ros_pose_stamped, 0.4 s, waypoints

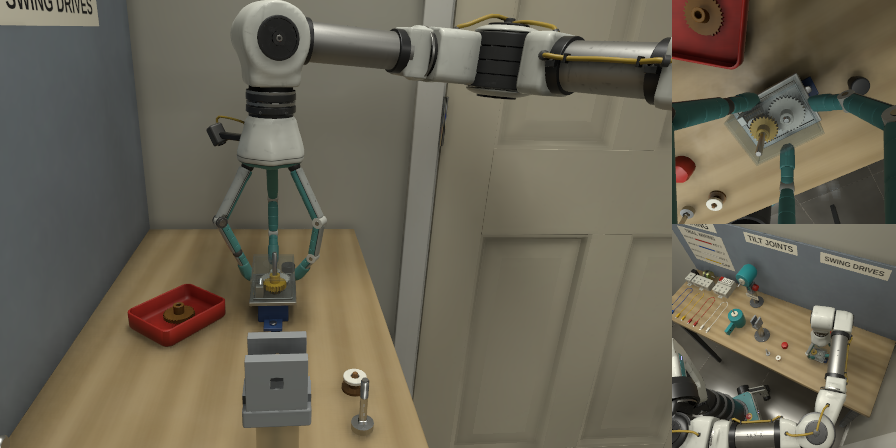R 585 -33 61, 0 1 -100, -34 -94 -1, 53, tips 0 -33 198, 25 17 198, -30 21 199. Base. Camera 174 432 361, 52 -78 -36, -82 -56 3
pose: {position: {x: 0.5851, y: -0.0329, z: 0.0608}, orientation: {x: -0.985, y: 0.172, z: -0.001, w: 0.004}}
gripper: {position: 0.0534}
thumb: {thumb_x: 0.0000, thumb_y: -0.0328, thumb_z: 0.1976}
index: {index_x: 0.0251, index_y: 0.0166, index_z: 0.1977}
middle: {middle_x: -0.0296, middle_y: 0.0213, middle_z: 0.1986}
base: {forward: 0.0000, left: 0.0000, turn_left: 0.000}

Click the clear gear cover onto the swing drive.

pose: {position: {x: 0.5826, y: -0.0324, z: 0.0616}, orientation: {x: -0.985, y: 0.172, z: 0.003, w: 0.006}}
gripper: {position: 0.0570}
thumb: {thumb_x: 0.0000, thumb_y: -0.0352, thumb_z: 0.1981}
index: {index_x: 0.0268, index_y: 0.0177, index_z: 0.1981}
middle: {middle_x: -0.0313, middle_y: 0.0225, middle_z: 0.1990}
base: {forward: 0.0002, left: 0.0002, turn_left: 0.000}
